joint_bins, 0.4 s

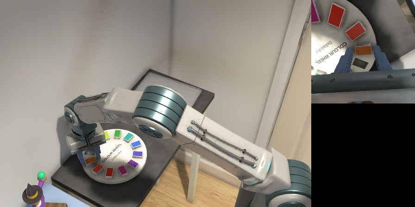R joints -14 52 -28 85 27 51 22, 647 -37 39, -1 0 -100, 70 72 -1, 42. Torso joints 499. Base. Camera 170 610 1086, 25 -65 -72, -93 -36 0

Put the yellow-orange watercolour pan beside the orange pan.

134 115 120 140 127 125 114 83 128 128 128 128
